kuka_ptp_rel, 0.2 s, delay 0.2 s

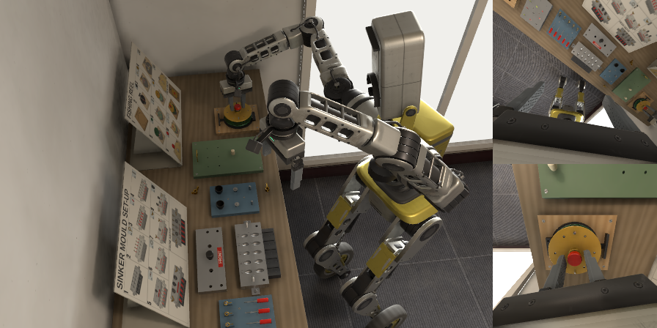R joints 68 113 -83 100 -84 75 88, 228 -587 901, 0 0 -100, 98 -20 0, 34. L joints 143 -5 -125 34 -30 116 -144, 446 41 1303, 0 0 -100, 0 -100 0, 110. Torso joints 388. Base. Camera 861 649 2166, -31 -58 -76, -86 50 -3

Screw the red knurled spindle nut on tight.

R: PTP_REL {A1 2.37, A2 -0.08, A3 -1.83, A4 0.01, A5 -0.88, A6 0.47, A7 -24.88}
L: PTP_REL {A1 0.22, A2 0.45, A3 0.05, A4 1.30, A5 0.08, A6 -0.73, A7 0.39}
SET_torso({t1 2.3})
